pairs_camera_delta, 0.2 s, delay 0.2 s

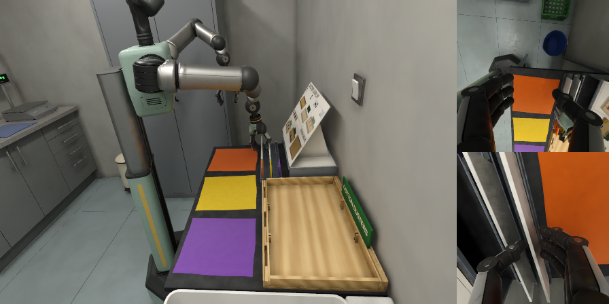R 179 -25 1380, 25 88 40, -93 9 37, 21, tips 0 -20 145, 23 19 146, 0 19 146, -23 19 146. L 0 -294 1480, 11 88 46, 99 -5 -15, 65, tips 0 42 145, 23 -40 147, 0 -40 147, -23 -40 147. Base. Camera 682, -11 -88 -45

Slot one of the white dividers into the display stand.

R: position x=+0 y=+0 z=+1 rotation rx=+0.0 ry=+0.0 rz=-0.1 grip=-4 thumb thumb_x=+0 thumb_y=+3 thumb_z=+0 index index_x=+0 index_y=-3 index_z=+0 middle middle_x=+0 middle_y=-2 middle_z=+0 ring ring_x=+0 ring_y=-2 ring_z=+0 | L: position x=+0 y=+0 z=+1 grip=-1 thumb thumb_x=+0 thumb_y=+0 thumb_z=+1 index index_x=+0 index_y=+1 index_z=+0 middle middle_x=+0 middle_y=+1 middle_z=+0 ring ring_x=+0 ring_y=+1 ring_z=+0 | base forward=+0 left=+0 turn_left=+0.0
